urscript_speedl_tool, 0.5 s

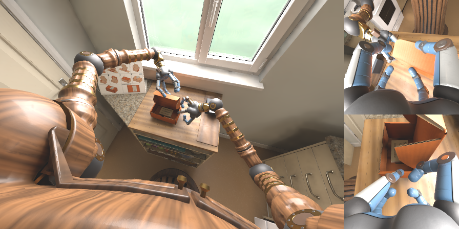R 60 731 493, -70 66 27, 69 53 50, 18, tips 0 -3 180, 34 0 132, 0 35 132, -35 0 132. L -2 590 566, 39 57 -72, -80 -18 -57, 92, tips 0 61 179, 49 0 178, 0 -50 177, -52 -6 177. Base. Camera 818, 0 84 54, 100 0 0

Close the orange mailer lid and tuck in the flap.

speedl(in_tool([0.000, -0.001, 0.000, 0.00, 0.00, 0.00]), a=5) # right
rq_move(251) # right
set_thumb([0.000, 0.005, -0.003]) # right
set_index([0.000, 0.000, 0.000]) # right
set_middle([0.000, 0.000, 0.000]) # right
set_ring([0.000, 0.000, 0.000]) # right
speedl(in_tool([-0.004, 0.063, 0.060, 0.27, -0.26, 0.30]), a=5) # left
rq_move(157) # left
set_thumb([0.000, 0.008, 0.003]) # left
set_index([0.012, 0.000, 0.002]) # left
set_middle([0.000, -0.009, 0.003]) # left
set_ring([-0.011, 0.001, 0.002]) # left
set_base([0.000, 0.000, 0.000])
